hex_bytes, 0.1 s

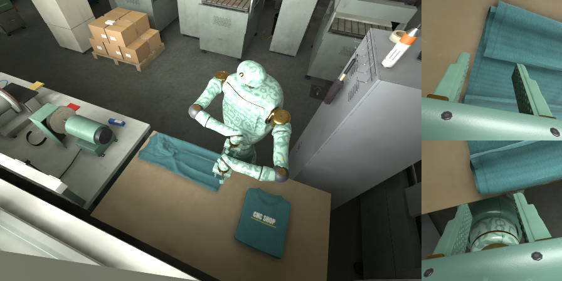R 159 1149 721, -8 100 3, -92 -9 37, 50. L 83 1149 541, -7 100 3, -93 -8 37, 51. Base. Camera 1283, 2 81 58, 100 -2 0

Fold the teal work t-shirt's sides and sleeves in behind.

80C7F48A08157D17FA8B27FF7F5884800800800891800800800
